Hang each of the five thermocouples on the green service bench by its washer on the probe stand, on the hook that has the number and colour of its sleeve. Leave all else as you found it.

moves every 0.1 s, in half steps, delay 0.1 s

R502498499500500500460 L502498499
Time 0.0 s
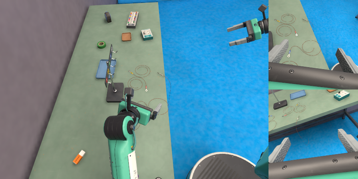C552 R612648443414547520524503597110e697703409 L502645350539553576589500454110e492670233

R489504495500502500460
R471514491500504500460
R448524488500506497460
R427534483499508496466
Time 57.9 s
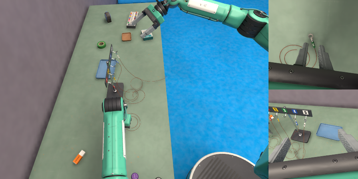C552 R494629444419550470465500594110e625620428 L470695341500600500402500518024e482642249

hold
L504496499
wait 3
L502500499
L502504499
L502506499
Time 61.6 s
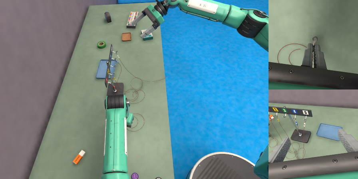C552 R494629444419550470465500594110e625620428 L474691345498600496406500534005e482641254

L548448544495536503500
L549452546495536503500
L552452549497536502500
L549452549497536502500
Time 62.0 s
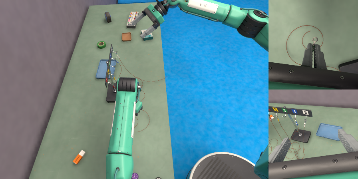C552 R494629444419550470465500594110e625620428 L483682354495600493417499555005e482638263

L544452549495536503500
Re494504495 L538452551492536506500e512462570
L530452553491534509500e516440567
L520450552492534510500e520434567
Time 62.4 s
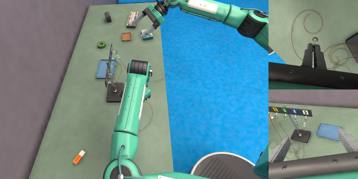C552 R494629444419550470465500594110e625620428 L492671366488599490437500578005e485628280

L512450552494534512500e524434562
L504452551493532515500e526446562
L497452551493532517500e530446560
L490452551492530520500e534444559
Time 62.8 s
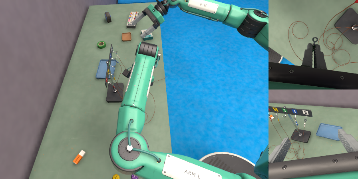C552 R495629444419550470465500594110e625620428 L493661377476596489458500591005e490615292

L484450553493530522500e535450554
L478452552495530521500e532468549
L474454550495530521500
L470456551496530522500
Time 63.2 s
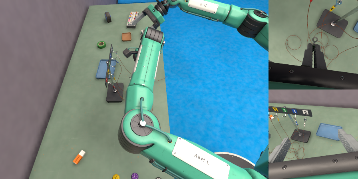C552 R495629444419550470465500594110e625620428 L489652388461592491476500597005e496607300

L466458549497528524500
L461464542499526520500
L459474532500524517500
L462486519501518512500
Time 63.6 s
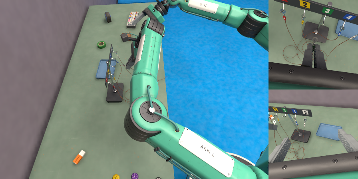C552 R495629444419550470465500594110e625620428 L481644398447585498497500600005e501603306

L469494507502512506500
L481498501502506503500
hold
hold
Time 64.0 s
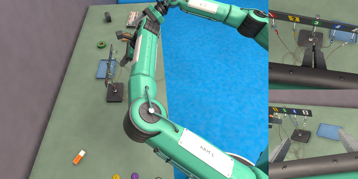C552 R495629444419550470465500594110e625620428 L475643400443582503504500600005e500603306

hold
L498504497
L492510496
L489514495
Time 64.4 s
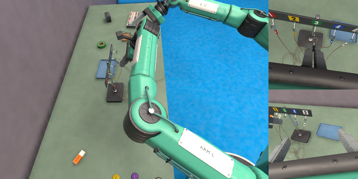C552 R495629444419550470465500594110e625620428 L474644400443582503504500600005e500603305

L490512497
L493510497
L496508498
L496508498500502500500
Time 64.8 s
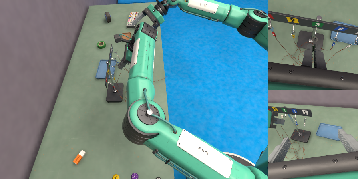C552 R495629444419550470465500594110e625620428 L472647400443582503504500600005e499605305

L493506497
L493506497500500500500
L494506499
L499504498
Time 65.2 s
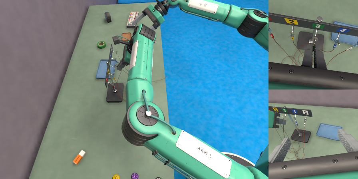C552 R495629444419550470465500594110e625620428 L471649400443582503505500600005e499606305

hold
hold
hold
L502498499500500500515
hold
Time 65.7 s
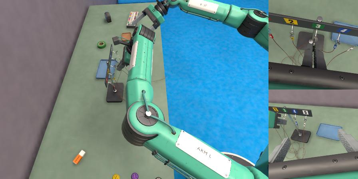C552 R495629444419550470465500594110e625620428 L471649400443582503505500600010e499606305

hold
hold
hold
hold
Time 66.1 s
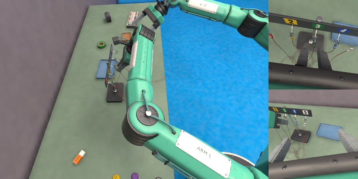C552 R495629444419550470465500594110e625620428 L471649400443582503505500600020e499606305

hold
hold
hold
hold
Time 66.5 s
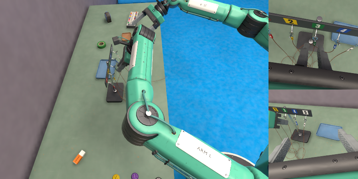C552 R495629444419550470465500594110e625620428 L471649400443582503505500600020e499606305

hold
hold
hold
L520494498500502503500
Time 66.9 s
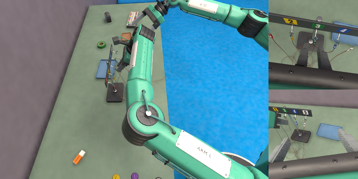C552 R495629444419550470465500594110e625620428 L471649400443582503505500600020e499606305

L541486496500504507500
L552464498502510513500
L553442499504516519540
L546428502503520522540
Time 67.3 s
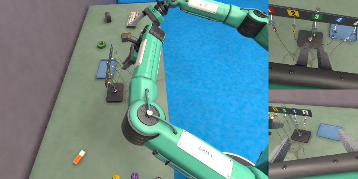C552 R495629444419550470465500594110e625620428 L480642400436576508512499599028e500601303

L534424503503522525540
L527428503504520524540
L526438502505518521540e509466489
L524454500503514515522
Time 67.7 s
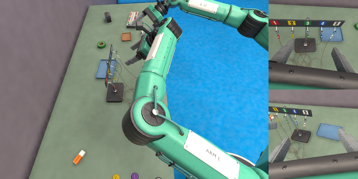C552 R495629444419550470465500594110e625620428 L487628400426564521527500596108e501593300

L520468501503508508500
L512482499502504503500
hold
hold
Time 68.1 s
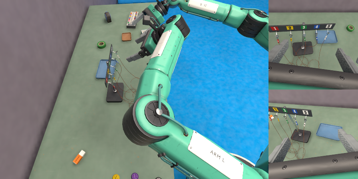C552 R495629444419550470465500594110e625620428 L489623401424560525531500595110e502590299

hold
hold
hold
hold
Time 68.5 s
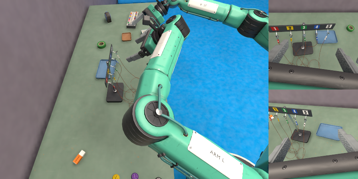C552 R495629444419550470465500594110e625620428 L489623401424560525531500595110e502590299

hold
hold
hold
hold
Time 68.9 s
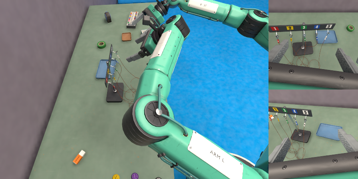C552 R495629444419550470465500594110e625620428 L489623401424560525531500595110e502590299

done
